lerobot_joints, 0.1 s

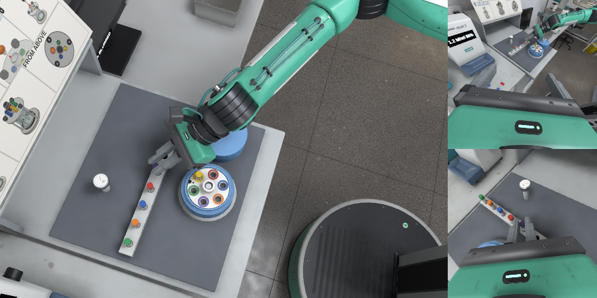R joints 75 26 -89 84 51 -37 -146, 762 -5 73, 60 48 -64, 63 -78 0, 12. L joints 21 53 15 101 -73 87 -43, 560 427 268, 43 -80 -43, -88 -47 0, 110. Torso joints 691. Camera 629 253 909, 1 -36 -93, -97 -21 7
{"right_j1.pos": 74.9, "right_j2.pos": 26.4, "right_j3.pos": -88.6, "right_j4.pos": 84.4, "right_j5.pos": 51.3, "right_j6.pos": -37.3, "right_j7.pos": -146.2, "right_grip.pos": 11, "left_j1.pos": 21.0, "left_j2.pos": 52.6, "left_j3.pos": 15.2, "left_j4.pos": 100.6, "left_j5.pos": -73.1, "left_j6.pos": 87.1, "left_j7.pos": -43.3, "left_grip.pos": 100, "t1.pos": 690.6}

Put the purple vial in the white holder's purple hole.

{"right_j1.pos": 77.0, "right_j2.pos": 27.3, "right_j3.pos": -87.7, "right_j4.pos": 89.1, "right_j5.pos": 51.0, "right_j6.pos": -41.2, "right_j7.pos": -143.5, "right_grip.pos": 8, "left_j1.pos": 21.0, "left_j2.pos": 52.6, "left_j3.pos": 15.3, "left_j4.pos": 100.7, "left_j5.pos": -73.0, "left_j6.pos": 87.2, "left_j7.pos": -43.3, "left_grip.pos": 100, "t1.pos": 690.6}
